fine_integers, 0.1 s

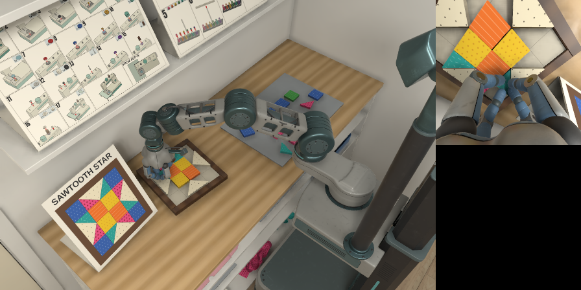R 631 333 48, 1 0 -100, 14 99 0, 15, tips 0 -22 157, 12 0 157, 0 12 157, -20 0 157. Base. Camera -102 852 1229, 43 -49 -76, -76 -65 -1
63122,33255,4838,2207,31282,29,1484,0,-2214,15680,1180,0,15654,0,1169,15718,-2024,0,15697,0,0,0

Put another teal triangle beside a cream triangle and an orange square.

63136,33227,4846,2225,31295,5,50,0,-2125,15676,1080,0,15554,0,969,15618,-1824,0,15597,-4,-1,-4
